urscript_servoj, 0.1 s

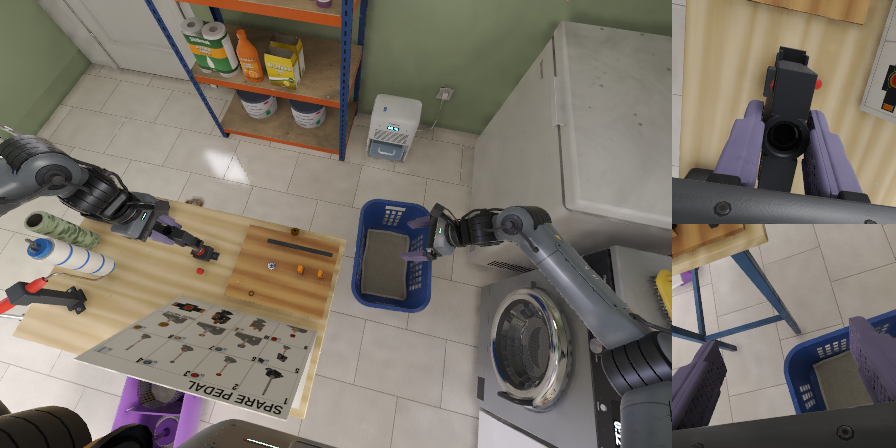R joints 51 40 -72 75 -57 12 -148, 498 -136 94, -3 65 -76, 99 -8 -11, 94. L joints 89 88 -107 110 -69 3 -159, 342 464 197, 0 -17 -98, -100 0 0, 32. Torso joints 537. Base. Camera 214 13 844, 35 8 -93, 23 -97 0
servoj([0.8820, 0.6930, -1.2544, 1.3137, -0.9952, 0.2063, -2.5910]) # right
rq_move(0) # right
servoj([1.5468, 1.5361, -1.8726, 1.9114, -1.2057, 0.0577, -2.7824]) # left
rq_move(169) # left
set_torso([0.537])
set_base([0.000, 0.000, 0.0000])

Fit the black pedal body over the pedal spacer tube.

servoj([1.5192, 1.5217, -1.8861, 1.8971, -1.1673, 0.0443, -2.7873]) # left
rq_move(190) # left
